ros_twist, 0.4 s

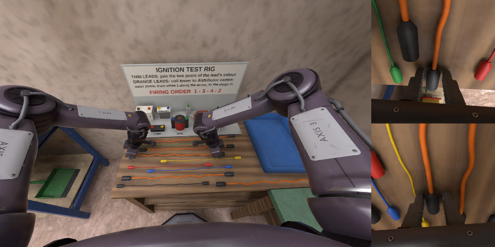R 460 -211 16, -2 -42 -91, 100 -4 0, 28. L 482 277 17, 2 42 -91, -100 5 0, 28. Base. Head -3 48. Camera 136 -4 645, 66 -4 -75, -6 -100 0

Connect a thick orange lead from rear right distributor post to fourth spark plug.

right_twist: {linear: {x: -0.001, y: 0.000, z: -0.007}, angular: {x: 0.02, y: 0.00, z: 0.00}}
right_gripper: {position: 0.028}
left_twist: {linear: {x: 0.000, y: 0.001, z: -0.008}, angular: {x: 0.00, y: 0.00, z: 0.00}}
left_gripper: {position: 0.028}
cmd_vel: {linear: {x: 0.000, y: 0.000}, angular: {z: 0.000}}
head: {pan: 0.00, tilt: 0.00}
